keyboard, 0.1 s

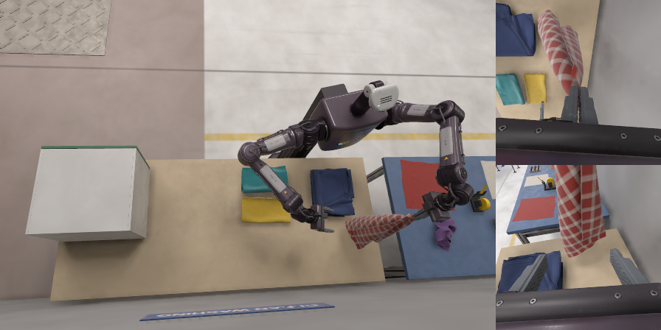R 556 1430 232, 87 50 -6, -7 0 -100, 89. L 828 1175 213, -20 95 -24, 3 -23 -97, 2. Base. Camera 2686, 10 94 33, 99 -10 0

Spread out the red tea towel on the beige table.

R> d3 f13 w3 e3 x6 L> r2 x2
